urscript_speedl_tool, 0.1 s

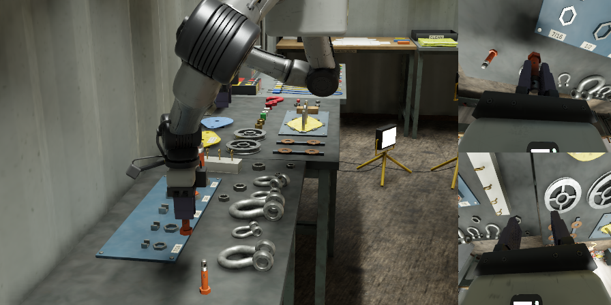R -24 407 1809, 1 100 0, 14 0 99, 54. L -99 477 1096, 1 100 0, 7 0 100, 15. Base. Camera 597, -1 31 95, 100 2 0

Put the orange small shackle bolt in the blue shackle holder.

speedl(in_tool([0.000, 0.000, 0.000, 0.00, 0.00, 0.00]), a=5) # right
rq_move(108) # right
speedl(in_tool([0.143, 0.245, 0.033, 0.04, 0.03, 0.93]), a=5) # left
rq_move(254) # left
set_base([0.000, 0.000, 0.00])
